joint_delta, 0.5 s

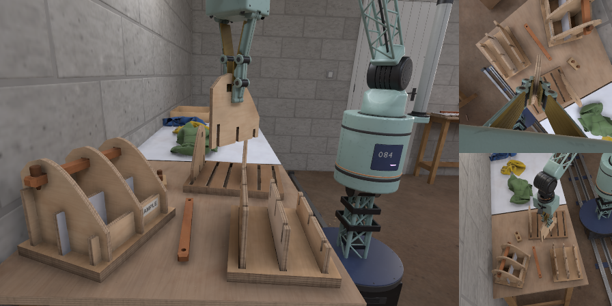R joints 51 41 78 0 62 -8, 584 -697 295, -1 1 -100, -68 -73 0, 8. Torso joints 156. Camera 1235 -729 338, -96 4 -28, 3 100 4

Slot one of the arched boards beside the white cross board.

R439542417505535775492
